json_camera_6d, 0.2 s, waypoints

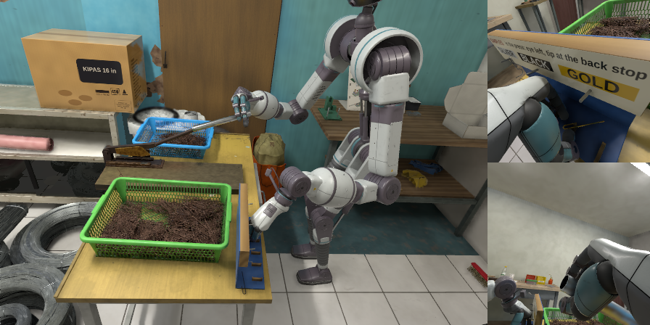R 2 -181 1288, 11 87 -48, -27 -44 -86, 25, tips 21 35 153, 30 80 154, 6 81 154. L 38 257 1117, -23 67 71, 58 -49 65, 10, tips 25 -37 133, 26 -80 136, 9 -54 92. Base. Camera 816, 8 -85 -53
{"right": {"position": [0.002, -0.181, 1.288], "rotation": [0.955, -0.226, -0.190, -0.274, -0.436, -0.857], "gripper": 0.025, "thumb": [0.021, 0.035, 0.153], "index": [0.030, 0.080, 0.154], "middle": [0.006, 0.081, 0.154]}, "left": {"position": [0.038, 0.257, 1.117], "rotation": [-0.780, -0.562, 0.276, 0.582, -0.488, 0.651], "gripper": 0.010, "thumb": [0.025, -0.037, 0.133], "index": [0.026, -0.080, 0.136], "middle": [0.009, -0.054, 0.092]}, "base": [0.000, 0.000, 0.000]}

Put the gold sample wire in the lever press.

{"right": {"position": [0.001, -0.182, 1.287], "rotation": [0.955, -0.227, -0.190, -0.273, -0.428, -0.862], "gripper": 0.010, "thumb": [0.021, 0.040, 0.153], "index": [0.030, 0.080, 0.154], "middle": [0.006, 0.081, 0.154]}, "left": {"position": [0.039, 0.257, 1.117], "rotation": [-0.780, -0.562, 0.275, 0.581, -0.488, 0.651], "gripper": 0.007, "thumb": [0.024, -0.040, 0.133], "index": [0.026, -0.077, 0.135], "middle": [0.009, -0.054, 0.092]}, "base": [0.000, 0.000, 0.000]}
